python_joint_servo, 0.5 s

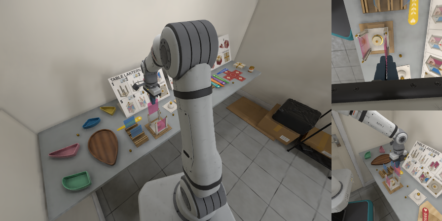R joints -8 22 105 0 53 73, 559 70 214, 0 0 -100, 91 41 0, 2. Torso joints 485. Base. Head -14 47. Camera 1 131 736, 66 -17 -73, -24 -97 0
arm.servo_j([-0.139, 0.391, 1.828, 0.004, 0.927, 1.282])
arm.gripper.move(0.002)
torso.move(0.485)
base.move(0.000, 0.000, 0.000)
head.move(-0.245, 0.820)

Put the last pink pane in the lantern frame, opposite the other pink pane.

arm.servo_j([-0.139, 0.474, 1.880, 0.005, 0.791, 1.281])
arm.gripper.move(0.003)
